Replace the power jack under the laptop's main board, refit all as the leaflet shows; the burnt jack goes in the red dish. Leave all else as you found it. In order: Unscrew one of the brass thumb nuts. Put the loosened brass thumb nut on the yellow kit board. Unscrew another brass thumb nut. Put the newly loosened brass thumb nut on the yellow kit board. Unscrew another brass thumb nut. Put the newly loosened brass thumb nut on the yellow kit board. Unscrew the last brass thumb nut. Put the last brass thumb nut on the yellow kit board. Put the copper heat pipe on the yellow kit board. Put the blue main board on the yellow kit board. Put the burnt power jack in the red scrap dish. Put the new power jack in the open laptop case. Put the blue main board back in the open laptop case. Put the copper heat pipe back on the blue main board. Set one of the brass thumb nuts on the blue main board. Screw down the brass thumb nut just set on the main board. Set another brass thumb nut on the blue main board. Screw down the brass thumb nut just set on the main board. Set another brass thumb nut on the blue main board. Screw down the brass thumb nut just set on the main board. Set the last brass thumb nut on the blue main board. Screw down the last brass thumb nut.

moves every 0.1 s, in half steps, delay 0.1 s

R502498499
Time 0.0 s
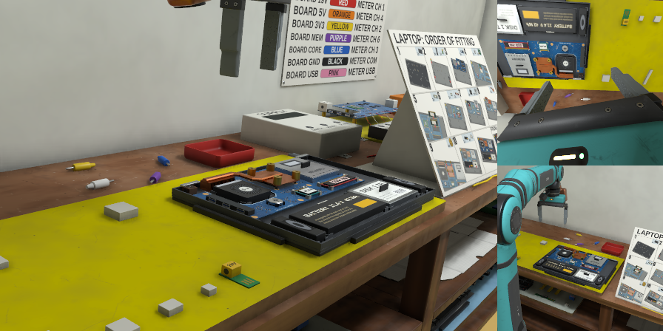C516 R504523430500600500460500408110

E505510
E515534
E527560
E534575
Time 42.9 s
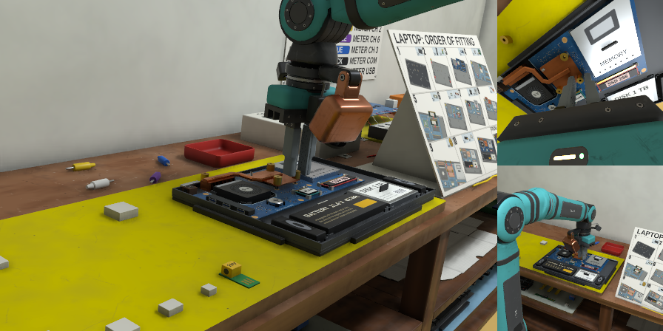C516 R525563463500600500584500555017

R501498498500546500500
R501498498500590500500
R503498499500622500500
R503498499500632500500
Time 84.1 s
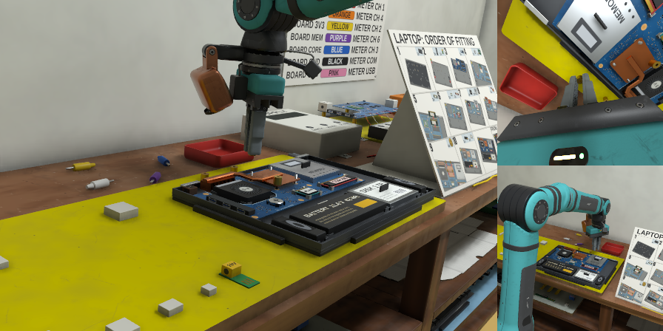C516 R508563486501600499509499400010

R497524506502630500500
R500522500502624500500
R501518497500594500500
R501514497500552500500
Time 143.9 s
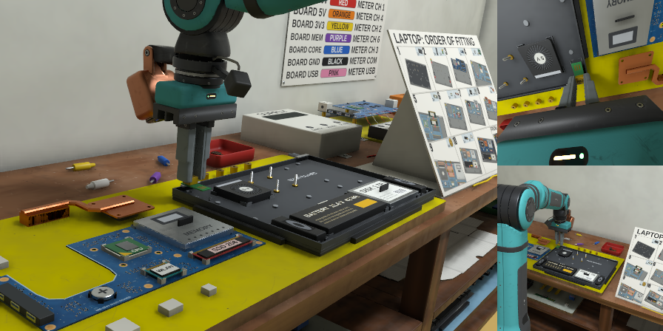C516 R488563441500600499437499423015

R502510499
R502510499
R500510500
R500510500
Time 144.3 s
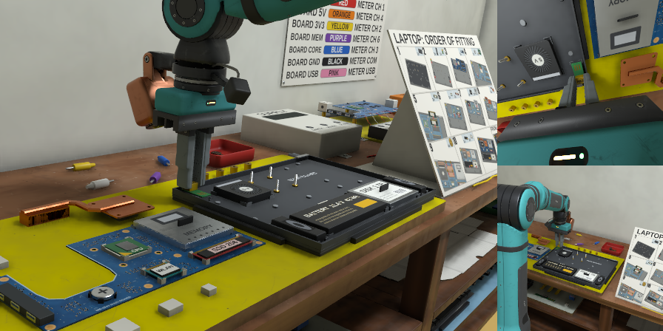C516 R487565441500600499437499423015

hold
hold
R502498499
hold
hold
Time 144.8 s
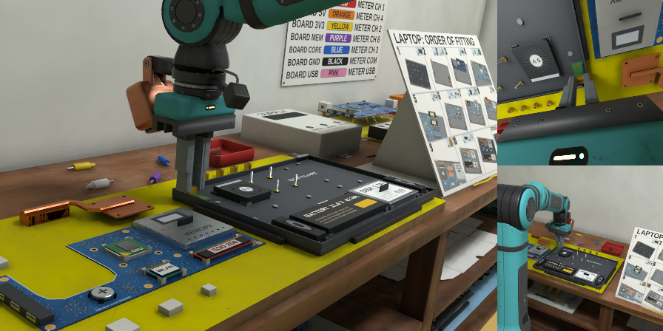C516 R487566441500600500437500423015

hold
R502496499500500500510
R502496499500500500508
hold
hold
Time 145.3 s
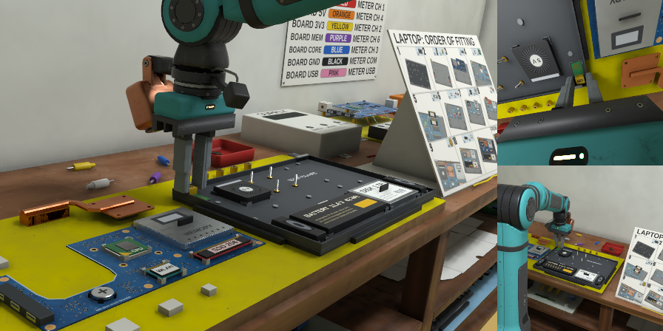C516 R487565441500600500437500423023

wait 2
R502490499
R502482499
R500474490
R495472475
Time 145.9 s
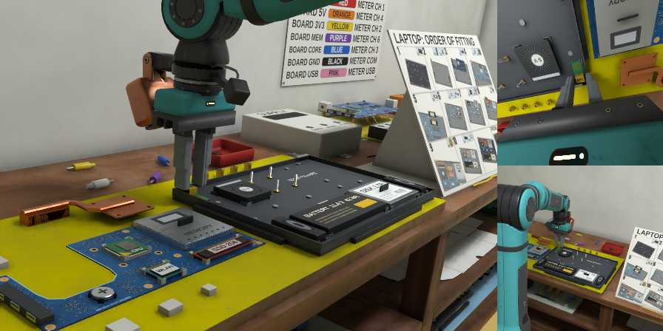C516 R487563441500600499437500423023

R487478449
R480488421501500502524
R472496396
R469498380500500500500
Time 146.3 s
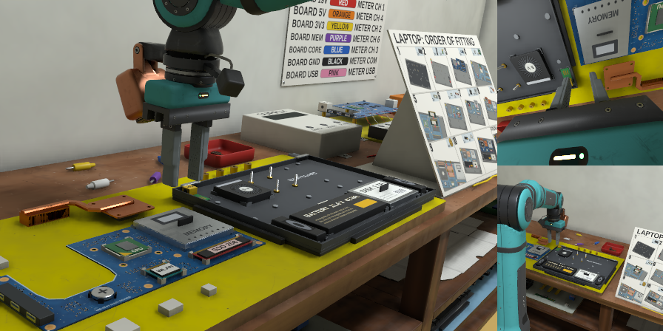C516 R483561426499600500437500423047

R466498373
R466498373
R468498382
R474500395
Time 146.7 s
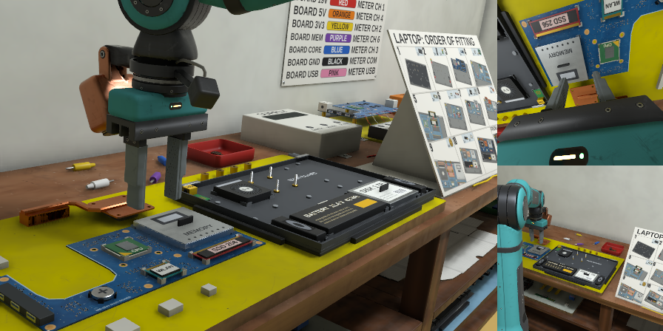C516 R478561407500600501437500422047

R481508423
R487516449
R494514474
hold
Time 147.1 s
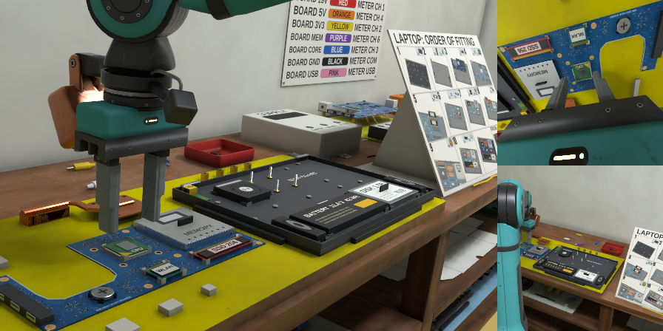C516 R475563395500600500437500423047

hold
hold
hold
R501508502
R501520502
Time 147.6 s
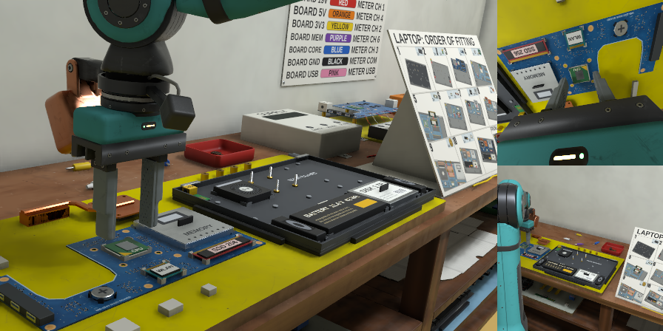C516 R475564395500600500437500423047

R501526502
R501526502
R503520500
R503514500
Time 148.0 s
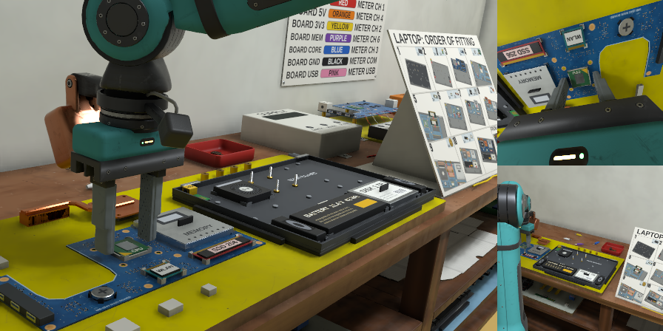C516 R475569395500600500437500423047

hold
hold
R503500500500500500479
hold
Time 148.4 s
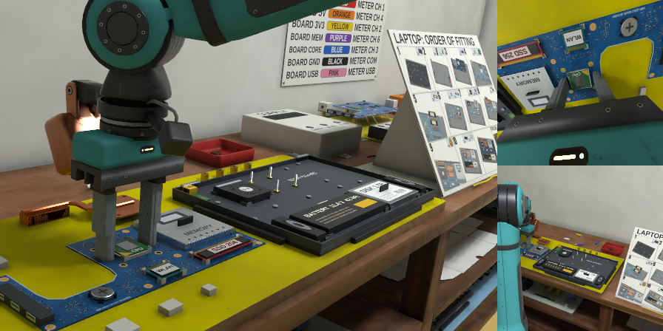C516 R475569395500600500437500423037

hold
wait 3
R500488500
R500478500
R503468500
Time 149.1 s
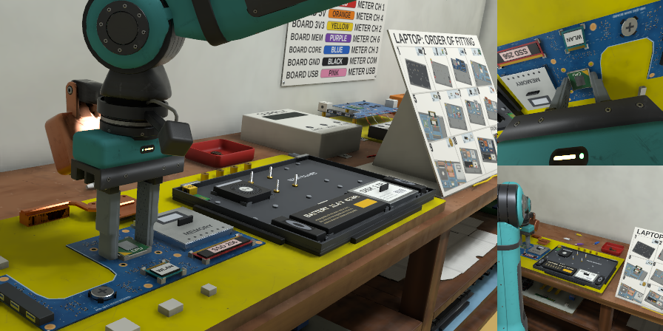C516 R474568395500600500437500423037

R504464502
R508462506
R512462518
R527470540
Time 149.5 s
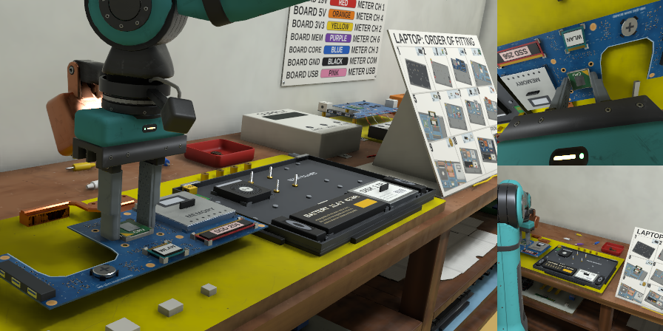C516 R476562397500600500437500422037

R541480562
R555490584
R564494597
R570496605502500499500
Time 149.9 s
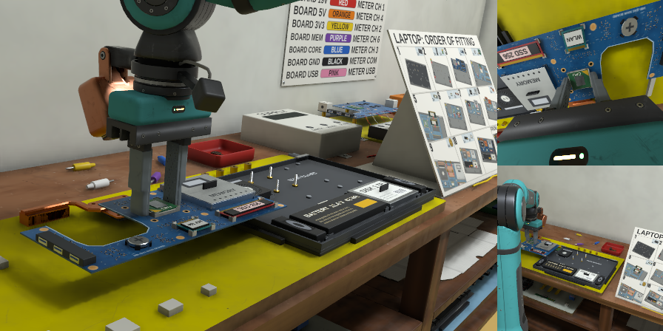C516 R485560412500600499437499423037

R570496608
R570496608
R569496607
R570496605
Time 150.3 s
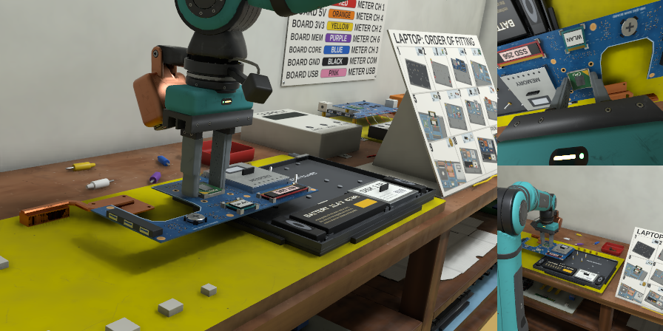C516 R496560429500600499437499422037

R570496605
R572498607
R569498607
R564498598
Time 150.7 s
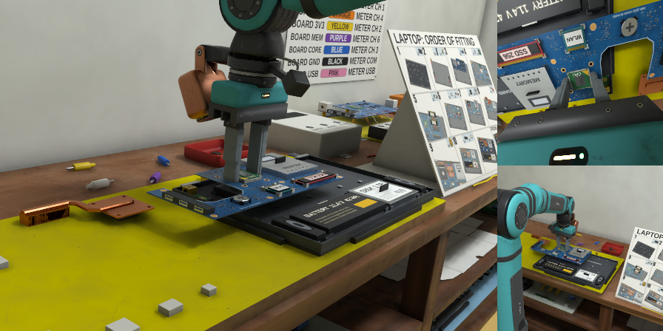C516 R509560450500600499437499422037

R557496585
R544498567
R531500547
R517500527
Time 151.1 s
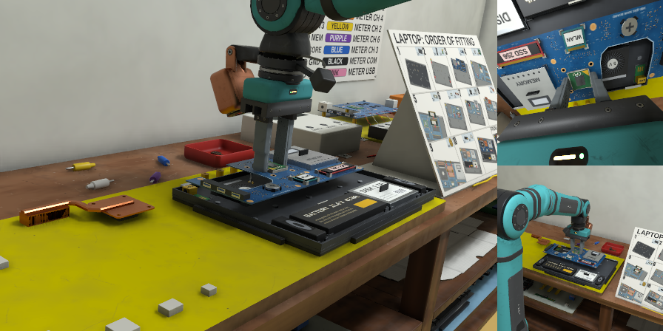C516 R517561461500600500437500423037

hold
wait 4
R500496497
hold
hold
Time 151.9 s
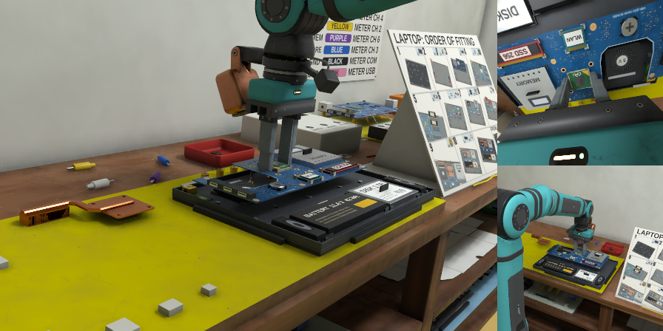C516 R517561462500600500437500423037

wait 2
R503498497
R503500497
R503504497
R502506499
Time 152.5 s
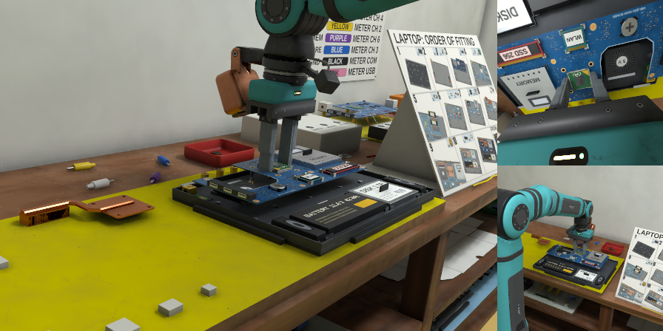C516 R517562462500600500437500422037

R502508499
R502508499
R502508499
R502508499
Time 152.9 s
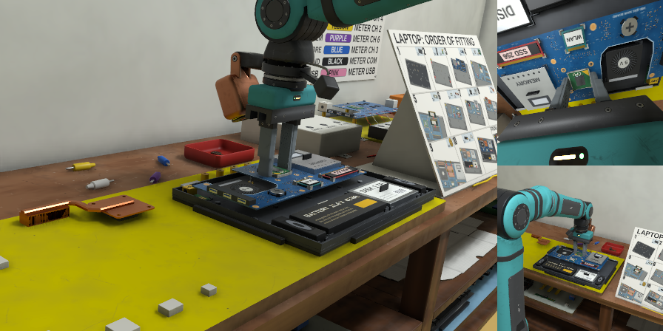C516 R517563462500600500437500422037

R502510499
R502510499
R502508499
R502506499
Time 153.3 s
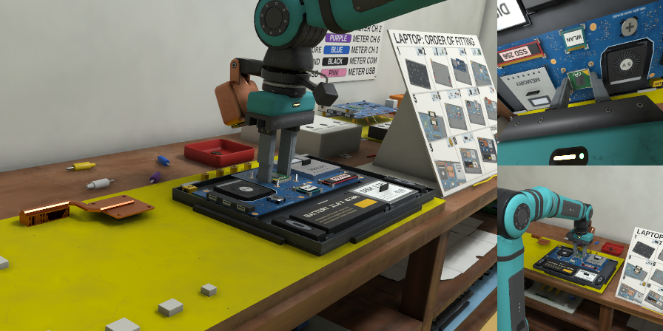C516 R517566462500600500437500422037

hold
R502500499
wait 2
R502500499500500500510
hold
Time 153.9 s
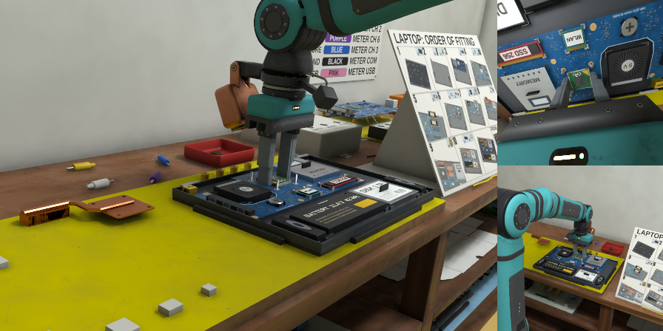C516 R517566462500600500437500423038

R502500499
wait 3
R502492499
R502482499
R502474499
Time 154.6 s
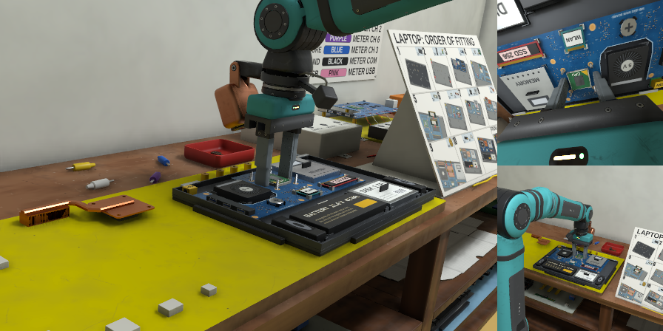C516 R517565462500600500437500423047

R500472497
R492476491
R482480481
R465486467
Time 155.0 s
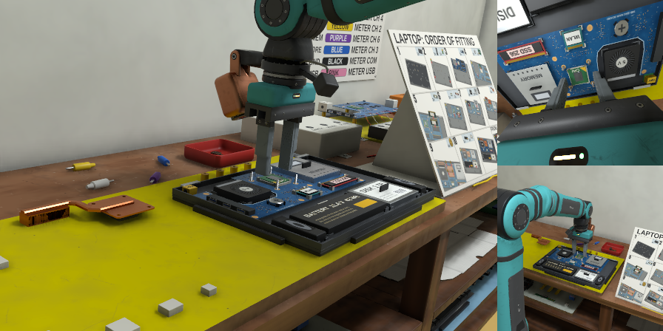C516 R516561461500600500437500423047

R450492451500500500519
R433496436
R424498425
R417498421
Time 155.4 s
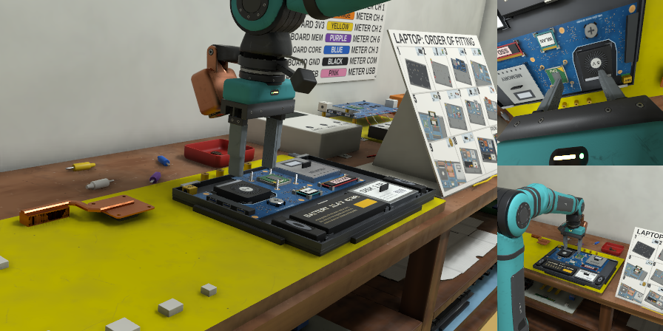C516 R503561449500600500437501423066

R416498419
R414498420
R417498421
R417498421
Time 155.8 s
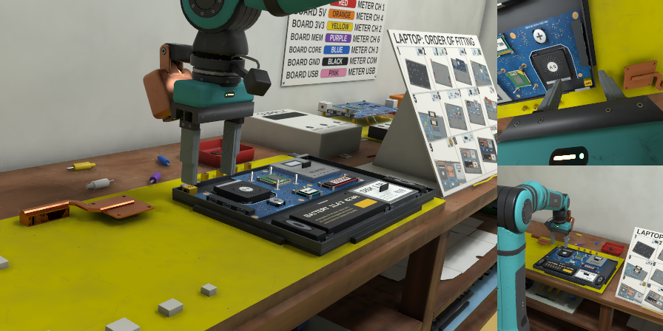C516 R490561437501600500437501423066

R417498421
R422498427
R432500436
R451506452
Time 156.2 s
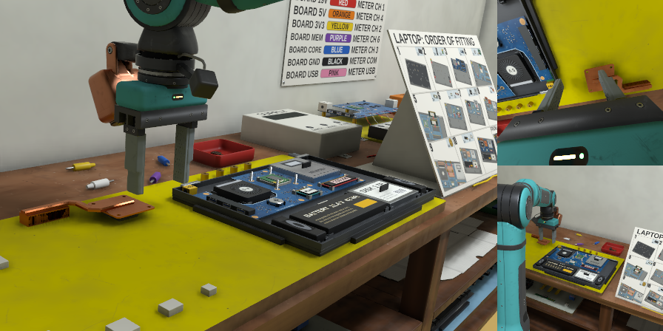C516 R476561424501600500437501423066

R469514468
R485510484
R495504494
hold
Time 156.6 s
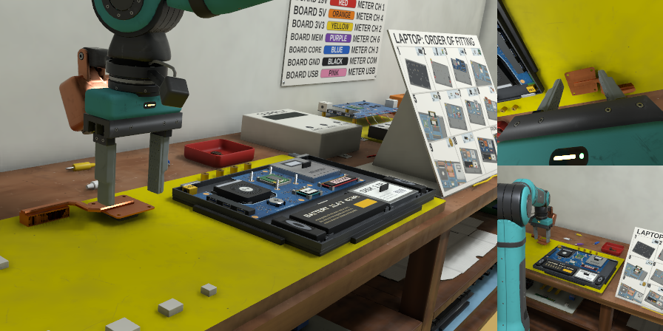C516 R471563419500600500437500423066

hold
hold
hold
R501498502
R503498503
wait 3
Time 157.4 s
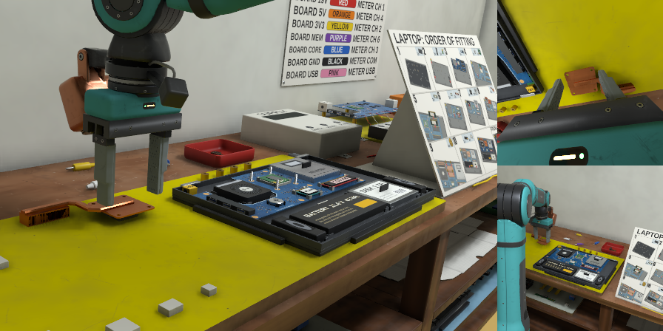C516 R471563420500600500437500423066

R503506497
R503516497
R503524497
R503524500
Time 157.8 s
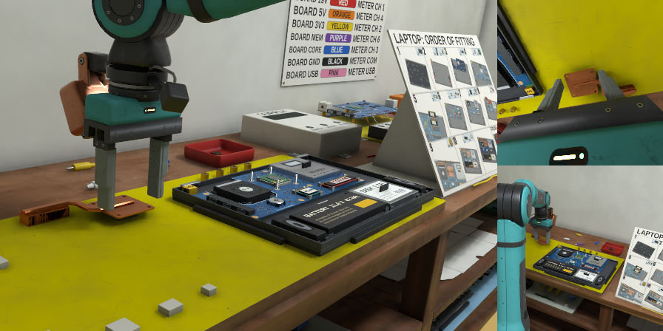C516 R471566419500600500437500423066

R503518500
R503512500
hold
hold
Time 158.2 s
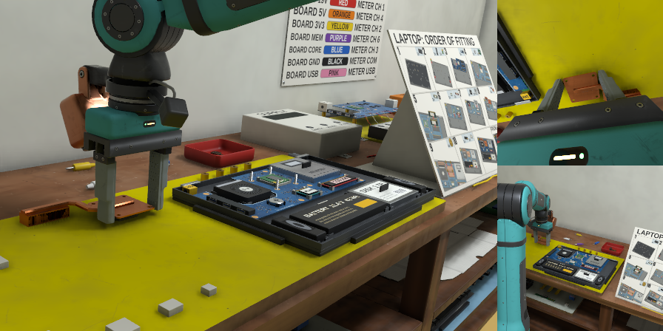C516 R472568419500600500437500423066

hold
R500496500500500500480
hold
hold
R503498500
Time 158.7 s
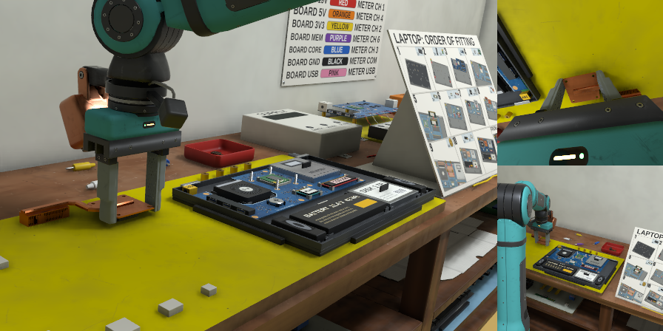C516 R471568420500600500437500423059

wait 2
R503490500
R502484499
R502478499
R503476500
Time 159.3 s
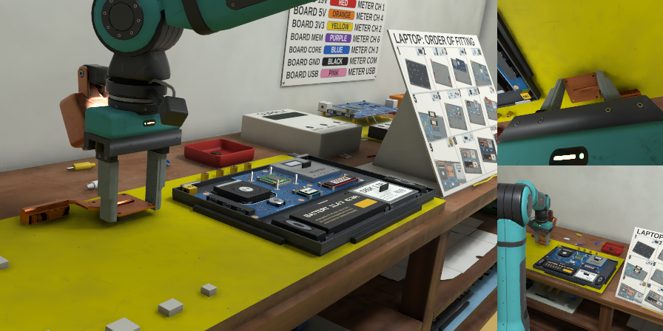C516 R471567419500600500437500423059

R507472505
R514468511
R533470525
R554476541
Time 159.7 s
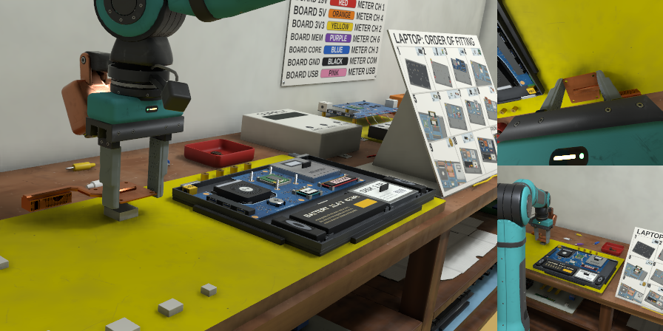C516 R473562421500600500437500423059

R575484557
R587492568500498500500
R595496575
R596498577
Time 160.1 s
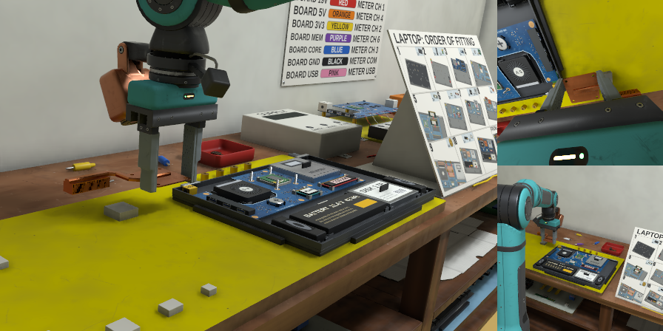C516 R486560431500600499437500422059

R596496574
R596498575
R596498575
R593498574
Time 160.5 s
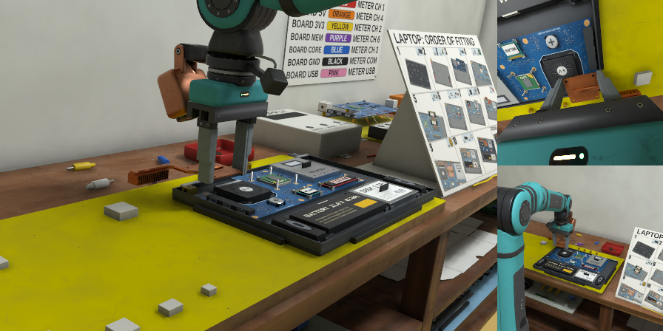C516 R504560446500600499437500422059

R586496569
R576498560
R558506543
R539512530
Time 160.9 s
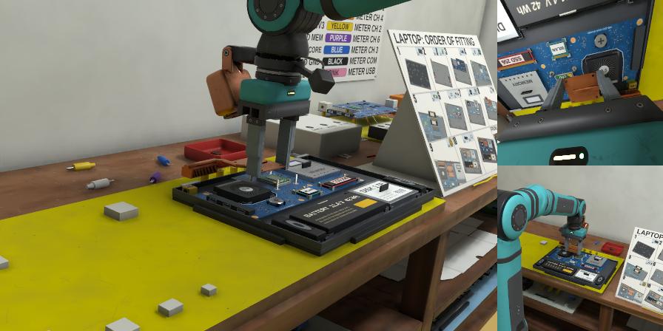C516 R517560456500600499437500422059

R521510514
R509504505
R503498500
hold
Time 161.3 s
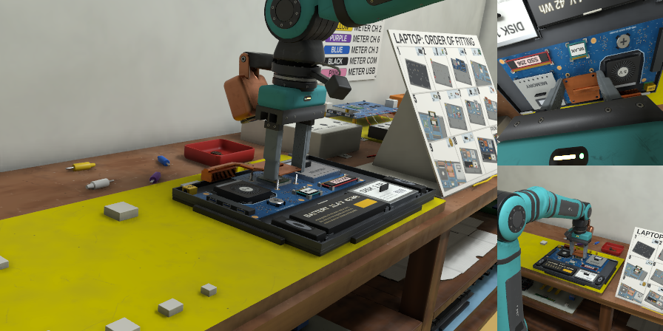C516 R521562459501600500438500422059

hold
hold
hold
R500498497
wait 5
R503500497
R503504497
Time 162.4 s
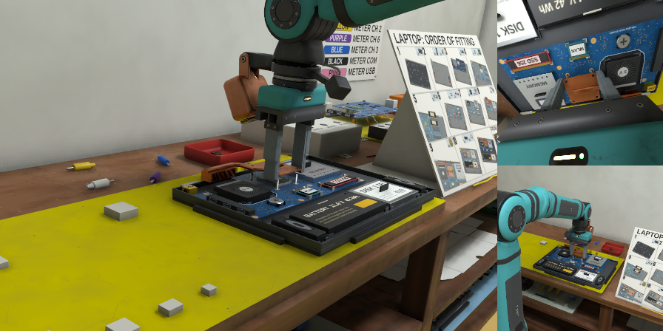C516 R521562459501600500437500422059

R502508499
R500510497
R500512497
R502510499
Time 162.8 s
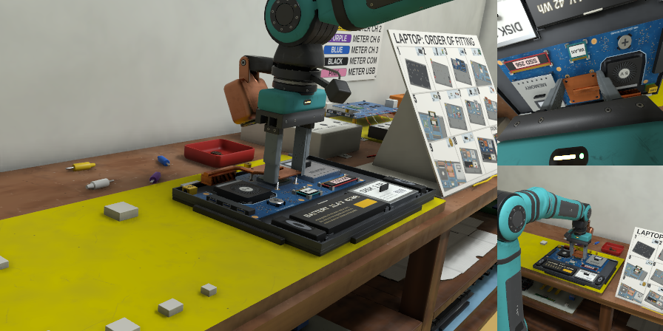C516 R521564459501600500437500422059

R502510499
hold
R502502499
hold
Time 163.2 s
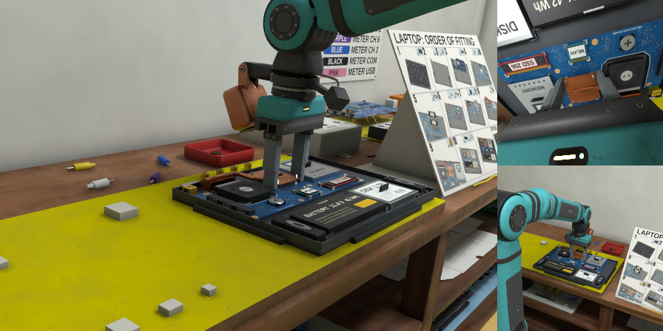C516 R521566459501600500437500422059

hold
R502498499501500502510
R502498499501500502507
hold
hold
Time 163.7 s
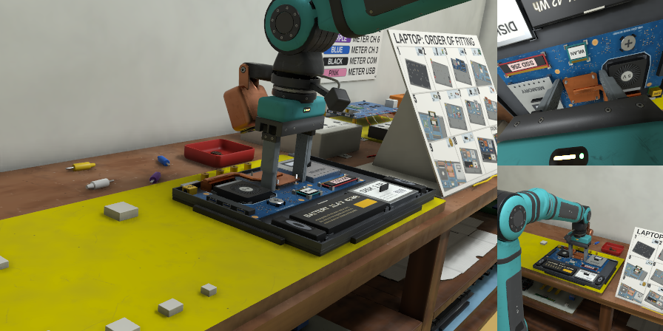C516 R521566459500600500437500422066

hold
hold
R502490499
R502482499
R502476499
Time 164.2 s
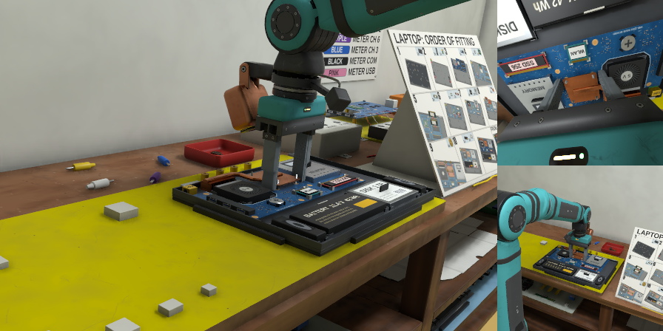C516 R521565459500600500437500422066

R499474498
R491474502500498500500
R480476503500496500500
R455482511500494500500
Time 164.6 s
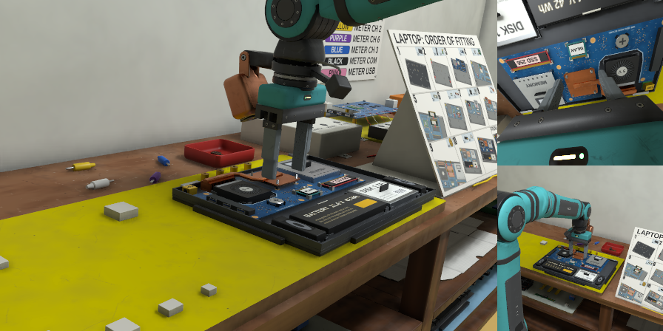C516 R519561459500600500438500421066

R432488517500494500460
R410494524500492500460
R399498526500492500460
R399502525500492500476
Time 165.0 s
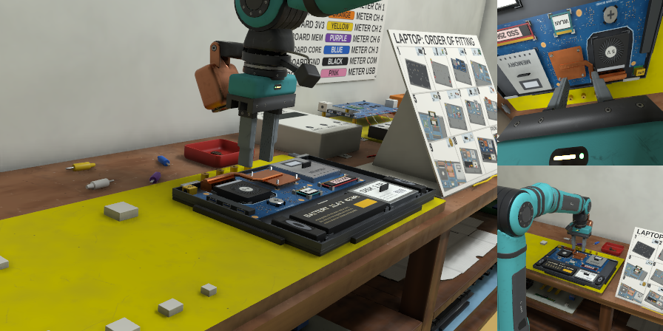C516 R505560463500600500442500419025

R410506522500494500500
R435514516501494502500
R462520509
R485516503499496503500
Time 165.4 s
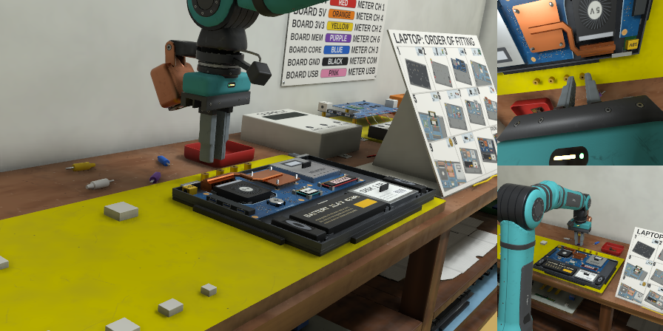C516 R492562466500600501445501417018

hold
R500500500
hold
hold
R500506500
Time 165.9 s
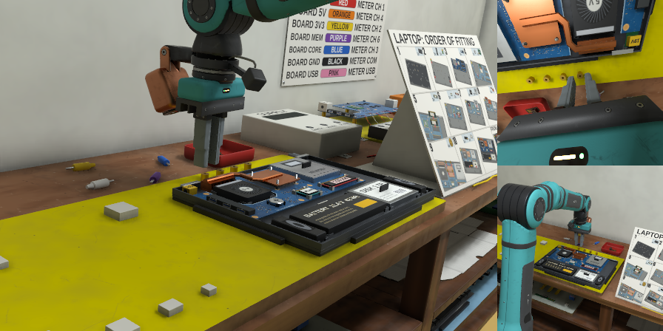C516 R491563467500600500446500416018

R500516500
R500522500
R499522498
R501516497
